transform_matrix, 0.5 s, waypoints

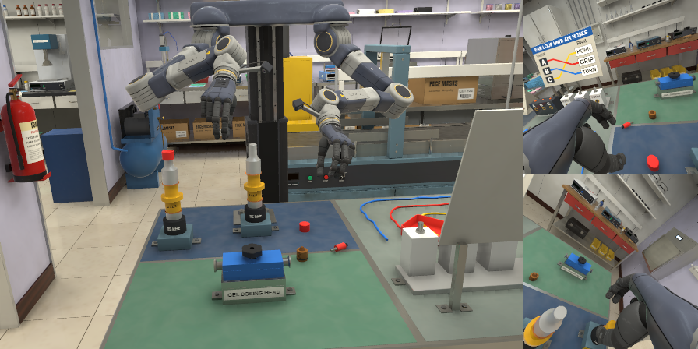R 544 -205 273, 14 -11 -98, 95 -26 16, 48, tips 15 15 124, 24 78 126, 6 78 125, -10 40 66, -22 39 59. L 543 61 153, 33 -31 -89, -92 -32 -23, 49, tips 15 -14 125, 24 -77 126, 6 -78 126, -10 -40 66, -21 -39 59. Base. Camera 1572 -254 488, -94 13 -30, 14 99 -3
right matrix: 0.274 0.952 0.139 0.544 0.960 -0.261 -0.105 -0.205 -0.064 0.162 -0.985 0.273; gripper: 0.048; thumb: 0.015 0.015 0.124; index: 0.024 0.078 0.126; middle: 0.006 0.078 0.125; ring: -0.010 0.040 0.066; little: -0.022 0.039 0.059
left matrix: 0.211 -0.920 0.330 0.543 -0.898 -0.316 -0.306 0.061 0.386 -0.232 -0.893 0.153; gripper: 0.049; thumb: 0.015 -0.014 0.125; index: 0.024 -0.077 0.126; middle: 0.006 -0.078 0.126; ring: -0.010 -0.040 0.066; little: -0.021 -0.039 0.059
base: 0.000 0.000 0.000

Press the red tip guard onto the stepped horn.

right matrix: 0.262 0.929 0.262 0.560 0.958 -0.217 -0.190 -0.332 -0.120 0.300 -0.946 0.262; middle: 0.006 0.079 0.126; ring: -0.010 0.040 0.065; little: -0.021 0.039 0.059
left matrix: 0.344 -0.903 0.256 0.560 -0.764 -0.428 -0.483 -0.003 0.546 -0.029 -0.837 0.077; gripper: 0.045; thumb: 0.015 -0.017 0.125; index: 0.024 -0.077 0.125; middle: 0.006 -0.077 0.125; little: -0.021 -0.039 0.060
